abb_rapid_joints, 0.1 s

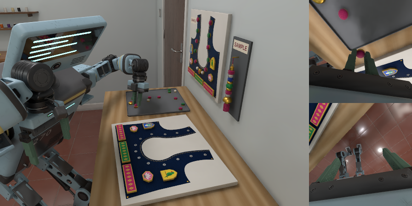R joints 151 51 -76 125 -55 107 -99, 357 -213 219, 0 0 -100, 0 -100 0, 110. L joints 120 98 -72 131 -69 94 -67, 325 396 73, -5 -22 -97, 98 -22 0, 21. Torso joints 275. Base. Camera 811 -576 590, -33 84 -43, 93 36 -1
T_ROB_R: MoveAbsJ [151.4,51.4,-75.7,125.0,-55.2,107.3,-98.8], vmax, fine, tool0;
T_ROB_R: g_MoveTo 110.0;
T_ROB_L: MoveAbsJ [119.9,98.1,-71.9,131.2,-68.9,94.2,-67.3], vmax, fine, tool0;
T_ROB_L: g_MoveTo 21.4;
Set_torso [275.4];
Set_base [0.0,0.0,0.0];

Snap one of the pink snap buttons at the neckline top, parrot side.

T_ROB_L: MoveAbsJ [119.1,88.4,-69.7,126.9,-70.5,93.8,-53.9], vmax, fine, tool0;
T_ROB_L: g_MoveTo 0.0;
Set_base [-0.1,0.0,0.0];
